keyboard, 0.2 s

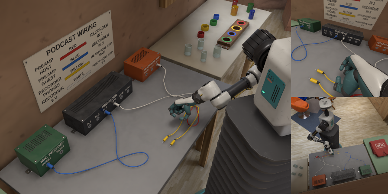R 152 1031 969, -25 90 -36, -83 0 56, 10, tips 18 29 106, 18 65 108, 7 44 74, -10 40 66, -22 39 60. Base. Camera 1106, 0 67 74, 100 0 0

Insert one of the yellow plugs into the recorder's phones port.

> w3 x1 B 3 9 0.0
